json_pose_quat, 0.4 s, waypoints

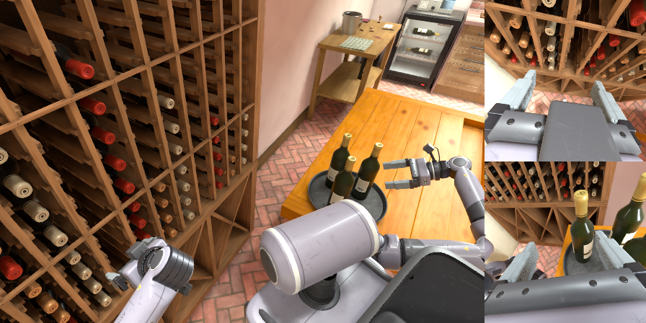R 167 -541 1074, 76 50 -42, 55 -83 1, 94. L 367 311 1173, 73 22 -64, 29 -96 -1, 94. Camera -59 330 1781, 58 -48 -66, -64 -77 0
{"right": {"position": [0.167, -0.541, 1.074], "rotation": [0.153, -0.806, -0.244, -0.517], "gripper": 0.094}, "left": {"position": [0.367, 0.311, 1.173], "rotation": [0.065, -0.897, -0.129, -0.418], "gripper": 0.094}}

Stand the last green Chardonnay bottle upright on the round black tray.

{"done": true}
